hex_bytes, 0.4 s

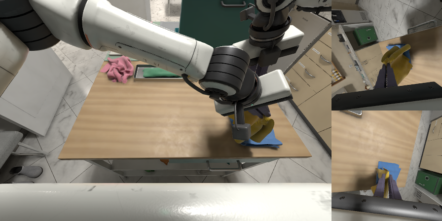R 285 294 299, 34 94 0, 94 -34 1, 13. L 281 294 198, 74 65 15, -67 73 15, 3. Base. Head 0 55. Camera 1309, 0 82 57, 100 0 0

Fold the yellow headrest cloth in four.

7FD6CB8CF7BB800803F2B849980833800800800FFF800800800800800
